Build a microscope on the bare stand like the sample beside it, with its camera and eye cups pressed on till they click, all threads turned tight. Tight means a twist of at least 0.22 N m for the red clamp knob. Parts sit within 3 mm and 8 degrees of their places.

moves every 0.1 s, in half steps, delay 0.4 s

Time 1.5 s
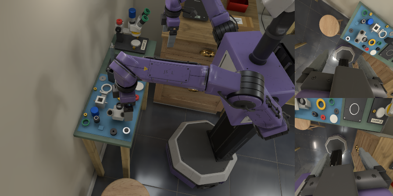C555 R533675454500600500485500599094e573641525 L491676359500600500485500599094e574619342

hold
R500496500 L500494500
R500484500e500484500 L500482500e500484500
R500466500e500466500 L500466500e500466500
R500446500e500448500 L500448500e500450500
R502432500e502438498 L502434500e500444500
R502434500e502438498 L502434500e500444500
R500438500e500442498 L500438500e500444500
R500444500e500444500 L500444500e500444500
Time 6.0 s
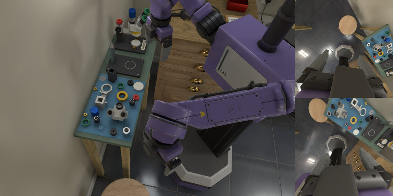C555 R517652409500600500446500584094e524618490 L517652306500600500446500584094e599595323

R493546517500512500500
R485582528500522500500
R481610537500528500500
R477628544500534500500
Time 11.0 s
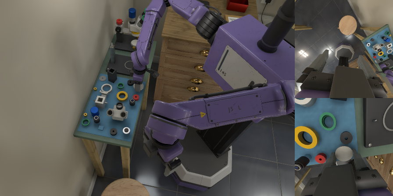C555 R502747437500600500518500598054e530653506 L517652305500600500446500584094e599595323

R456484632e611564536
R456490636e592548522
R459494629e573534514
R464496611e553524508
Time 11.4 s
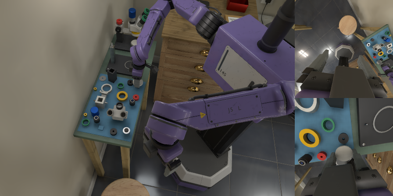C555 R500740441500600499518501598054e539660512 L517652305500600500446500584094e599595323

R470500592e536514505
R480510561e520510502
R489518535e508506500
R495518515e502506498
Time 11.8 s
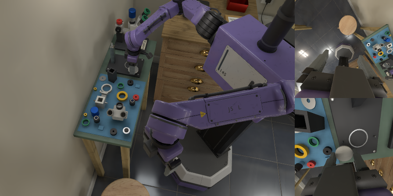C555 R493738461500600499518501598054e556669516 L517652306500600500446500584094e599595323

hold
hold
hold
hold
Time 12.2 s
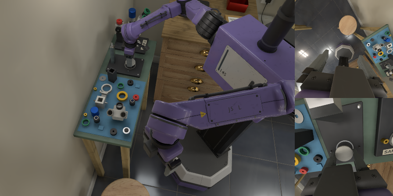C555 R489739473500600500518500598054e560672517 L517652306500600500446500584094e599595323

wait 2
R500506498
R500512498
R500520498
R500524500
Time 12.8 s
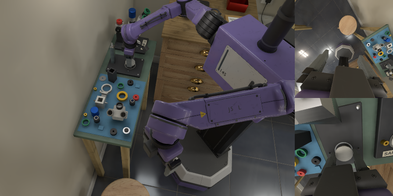C555 R489740474500600500518500598054e560672517 L517652306500600500446500584094e599595323

R500524500
R500520500
hold
hold
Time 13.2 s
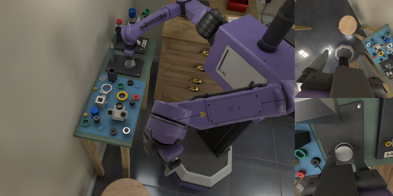C555 R489742474500600500518500598054e560672517 L517652305500600500446500584094e599595323

R500502500
hold
hold
R500502500500500500511
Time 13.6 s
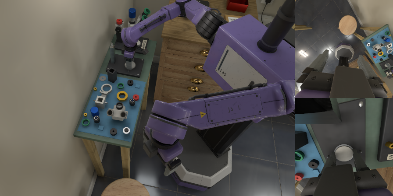C555 R489745474500600500518500598054e559672517 L517652305500600500446500584094e599595323

hold
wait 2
R500488500
R500468500
R489444492500500502500e498494502
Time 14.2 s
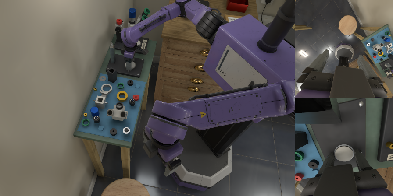C555 R489746474500600500518500598065e559672517 L517652305500600500446500584094e599595323

R472426476501500506500e478488498
R449416460502500511500
R429412444504500513500
R417412435503500515500
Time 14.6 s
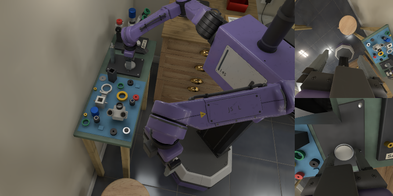C555 R489743474500600500518500598065e559672517 L517652306500600500446500584094e599595323

R410414430503500515500
R405424425503500517467
R397442421503500517500
R401472414502500519500
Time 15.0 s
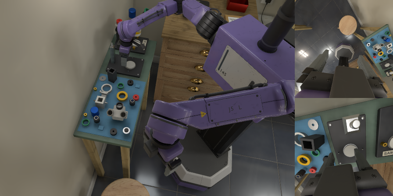C555 R481730467494600501518500598065e554669516 L517652306500600500446500584094e599595323

R413508404502500519500
R426542398502500519500
R434566400502500519500
R439580405501500516500
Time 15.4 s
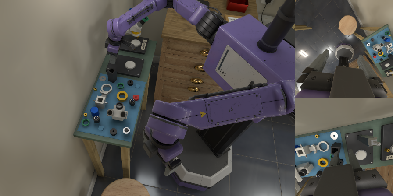C555 R465719456486599503518499598032e537657511 L517652306500600500446500584094e599595323

R443586414501500516500
R456582431501498515500
R474572456
R490554480
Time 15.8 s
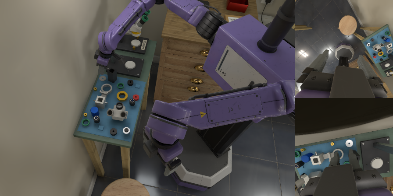C555 R453724440477597505519499598032e521644497 L517652305500600500446500584094e599595323

R497532493
R500514500498500502500
hold
hold
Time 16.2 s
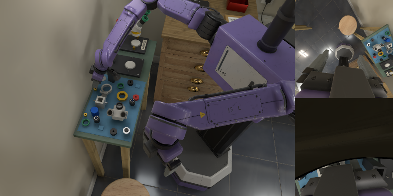C555 R446737429470595506519499598032e510641481 L517652305500600500446500584094e599595323

hold
hold
hold
R500510500
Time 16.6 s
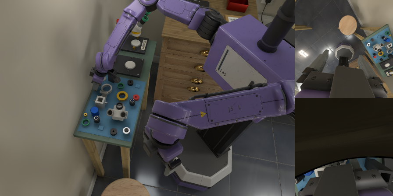C555 R446739429469595506519500598032e509642479 L517652306500600500446500584094e599595323

R500522500
R500536500
R500542500
R502540500
R500530500500500500500
R502520500
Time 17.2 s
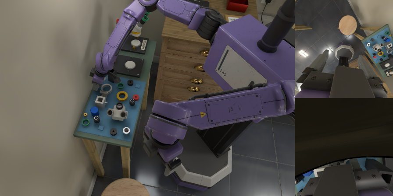C555 R446741429469595506519500598032e509643479 L517652306500600500446500584094e599595323

hold
hold
hold
hold
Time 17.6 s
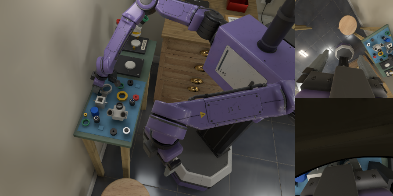C555 R446747429470595506519500598032e508645476 L517652305500600500446500584094e599595323

R500500500500500500468
hold
hold
hold
hold
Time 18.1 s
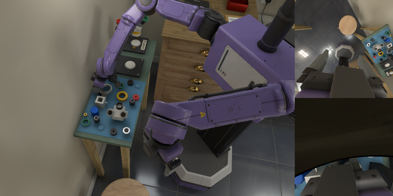C555 R446748429470595506519500598032e507645475 L517652305500600500446500584094e599595323

hold
R500478500e506496513
R506458501500500498500e512488525
R535450509498500487500e520484543
R570456516497500475500e528490556
R604470522495500464500
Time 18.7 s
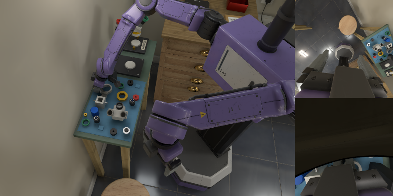C555 R446748429470595506519500598015e507645475 L517652305500600500446500584094e599595323

R624480522492500458500
R637484516493500460500
R640486513494500468500
R630492523500500492500
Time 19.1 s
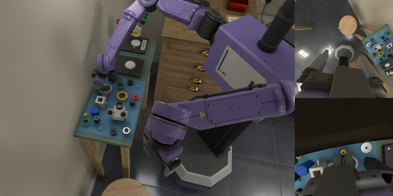C555 R450742430474597505519500598015e510643481 L517652305500600500446500584094e599595323

R612500542503500515500
R584514569506500532500
R558522593507500540500e645602603
R535514603505500536500e659600586
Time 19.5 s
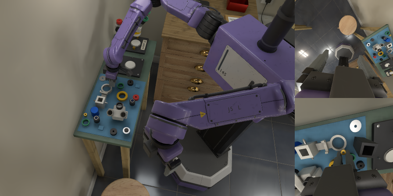C555 R470739433494600501519500598015e517644492 L517652306500600500446500584094e599595323

R521498604506500530500
R511478590
R504470574
R501482549
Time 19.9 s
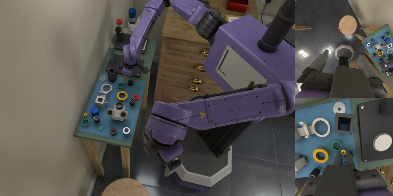C555 R486740442483598503518500598015e534655509 L517652305500600500446500584094e599595323

R499500528
R500510512
hold
hold
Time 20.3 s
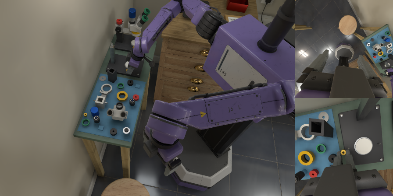C555 R488739457471595505518500598015e556666518 L517652306500600500446500584094e599595323

hold
hold
hold
hold
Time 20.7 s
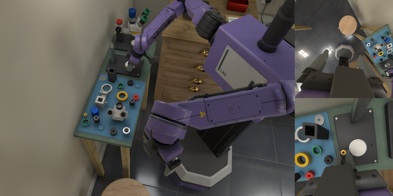C555 R488739461470595506518500598015e559667518 L517652306500600500446500584094e599595323

R502504500500500502500
R502510498
R502516498
R502522500
R500522500
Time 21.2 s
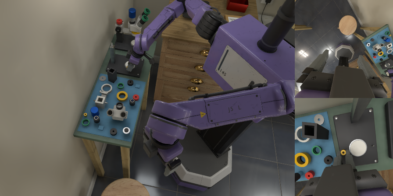C555 R488739461470595506518500598015e559667518 L517652306500600500446500584094e599595323

R500522500
R500520500
R500518500
hold
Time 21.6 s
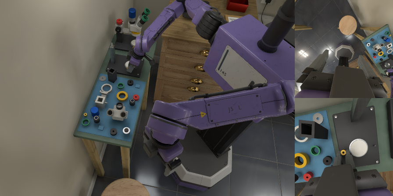C555 R488742461470595506518500598015e559667518 L517652305500600500446500584094e599595323

R500506500
hold
hold
R502502500500500500510
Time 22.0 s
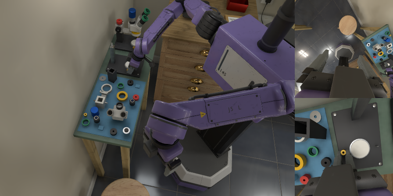C555 R488745461470595506518500598015e558667518 L517652305500600500446500584094e599595323

hold
R500500500
R500484500
R498462498498502498500
R491436494497506495500
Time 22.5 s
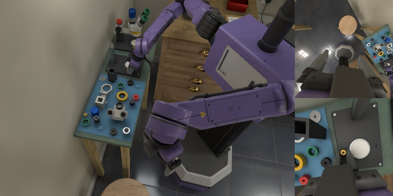C555 R488745461469595506518500598024e558667518 L517652305500600500446500584094e599595323

R480422488496510489500
R458422476493518482500
R438428464493524474500
R421434454490530469500
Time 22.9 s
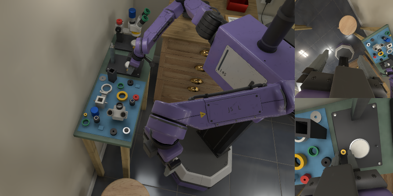C555 R488743461470595506518500598025e559667518 L517652305500600500446500584094e599595323

R414438449490532468525
R418448448490530469500
R430460452491526474500
R452486466493518482500
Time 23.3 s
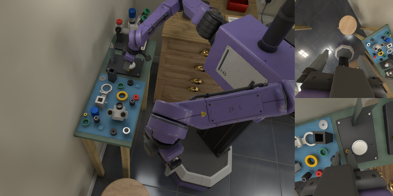C555 R483731458478597505527501596025e551663516 L517652306500600500446500584094e599595323

R473510481
R489518494
hold
hold
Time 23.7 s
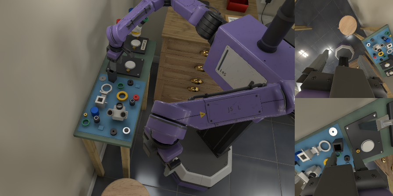C555 R470723450496600502542500591050e531652507 L517652305500600500446500584094e599595323

R500502500
hold
hold
hold
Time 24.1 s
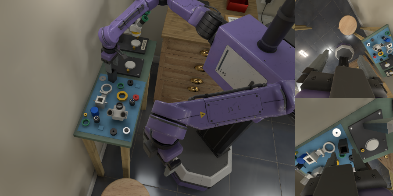C555 R467724448500600500546500589050e526649503 L517652306500600500446500584094e599595323

R500510500
R500520500
R500534498
R500540498
R502538498
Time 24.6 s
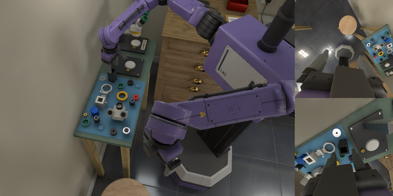C555 R467725448500600500546500589050e526649503 L517652305500600500446500584094e599595323

R502530498498498500500
R500518498
hold
R500504500500500500500
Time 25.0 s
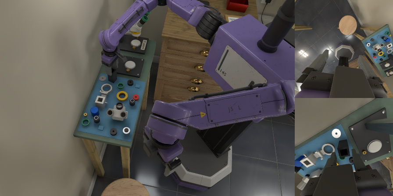C555 R467730447500600500546500589050e525649502 L517652305500600500446500584094e599595323

hold
hold
hold
R502500500500500500460
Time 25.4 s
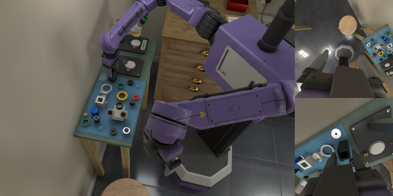C555 R467733447500600499546501589050e524649501 L517652306500600500446500584094e599595323

R502498500500500500460
R500498500500500500460
R500498500500500500490
R500498500500500500490
R500498500500500500490
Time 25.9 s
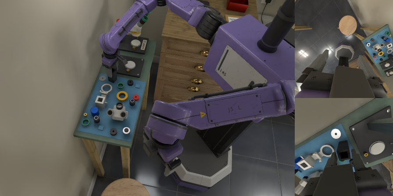C555 R467733447500600500546500589035e524649501 L517652305500600500446500584094e599595323

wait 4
R500480498
R502458500
R501428504500498500500
R500406512500494500500
R499390526500488500500
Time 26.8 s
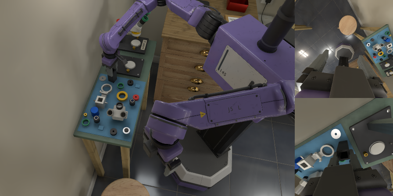C555 R467733448500600500546500589035e524649501 L517652305500600500446500584094e599595323

R498382540500484500500
R498378551500480500500
R499380559500478500500
R499388571500476500500
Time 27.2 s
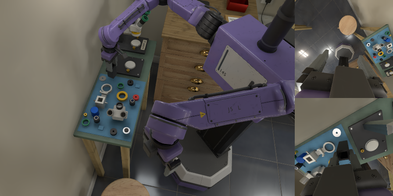C555 R467722449500600499544500590035e527649504 L517652305500600500446500584094e599595323

R498400583502476500500
R497420591502478500500
R496438593502480500500
R498458587500484500500
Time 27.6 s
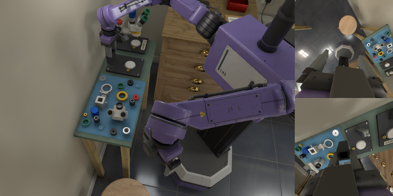C555 R466703456500600499535501594035e532652508 L517652306500600500446500584094e599595323

R498474573500486500500
R499492549
R499506526
R500510510
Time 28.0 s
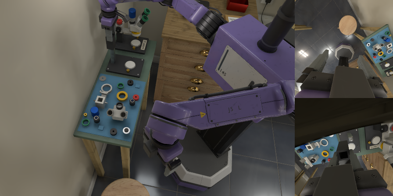C555 R466690470500600499523501597035e536655511 L517652306500600500446500584094e599595323

hold
hold
hold
hold
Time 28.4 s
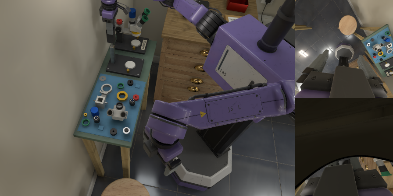C555 R465689478500600499518501598035e539658512 L517652306500600500446500584094e599595323

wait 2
R500508498
R500518498502500498500
R502530498
R502538500
R502540500500500500500
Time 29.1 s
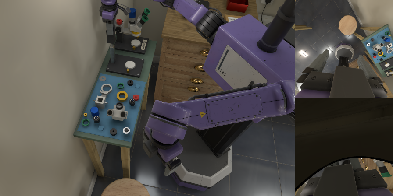C555 R465690478500600499518501598035e539658512 L517652306500600500446500584094e599595323

R500540500
R500540500
R500546500
R502560500
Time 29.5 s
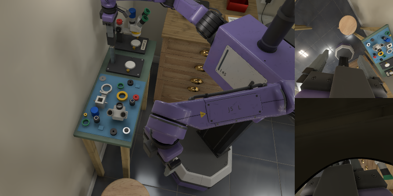C555 R466694478501600500518500598035e540659512 L517652306500600500446500584094e599595323

R502574500
R502582500
R500586500
R502586500e504516499
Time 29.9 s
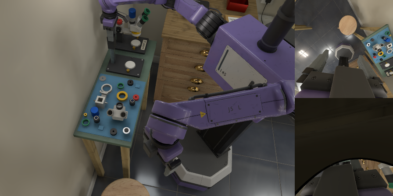C555 R465701478500600500518500598035e541660512 L517652305500600500446500584094e599595323

R502584500
R500572500
R500556500
R500540500
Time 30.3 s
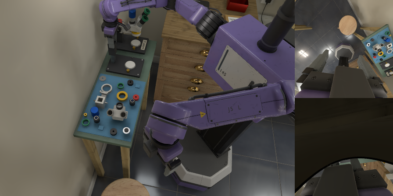C555 R466713478501600500518500598035e542662513 L517652306500600500446500584094e599595323

R502526500
R502516500
hold
hold
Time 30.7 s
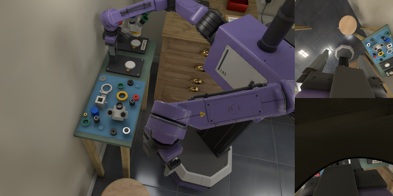C555 R466726478501600500518500598035e542663512 L517652306500600500446500584094e599595323

hold
R500500500500500500510
hold
hold
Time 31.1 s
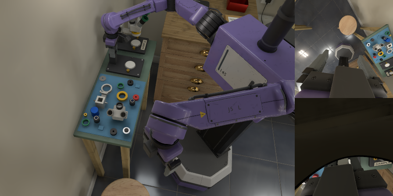C555 R466729478500600500518500598035e542663512 L517652305500600500446500584094e599595323

hold
R500496500
R500478500
R502454500
R500426500
R500406500
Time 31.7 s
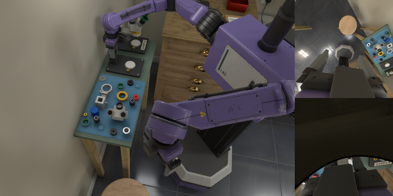C555 R466730478500600500518500598045e542663512 L517652306500600500446500584094e599595323

R500396498
R500396492500498500500
R498422469500486500500
R497452440500474500500
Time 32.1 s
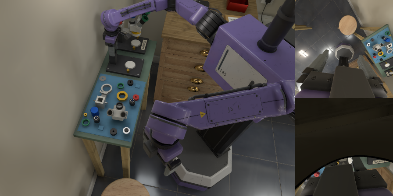C555 R466724478500600500518500598045e542663513 L517652306500600500446500584094e599595323

R494486413502460498500
R493506397500454498510
R493518389500450500500
R492522384500450500500
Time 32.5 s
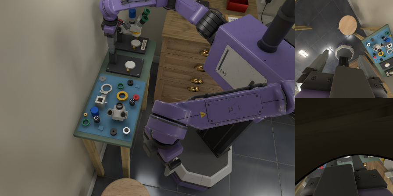C555 R465708477500600499517501599045e541661513 L517652306500600500446500584094e599595323

R492524382500448500500
R492526382498448500500
R492526384498448500500
R490528384498448500500
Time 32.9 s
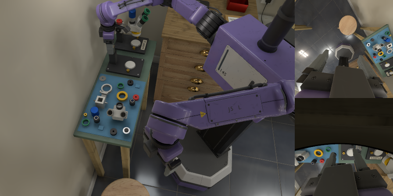C555 R464707462501600500493500600055e534654509 L517652305500600500446500584094e599595323

R485530385498448502500
R481532386498448502500
R479536388498448502500
R474538389498448500500
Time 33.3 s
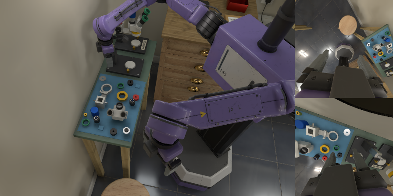C555 R463711444501600501466500594055e523644500 L517652306500600500446500584094e599595323

R470542390498448500500
R466544392498448502500
R464546393498446502500e462526391
R461546397498448502500e468536390
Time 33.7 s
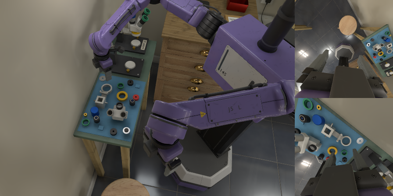C555 R461716426501600501440500580055e514637486 L517652305500600500446500584094e599595323

R462548401498450502500e474546391
R466550412498454502500e482550401
R477552439500468502500e492544427
R486548465e495538452
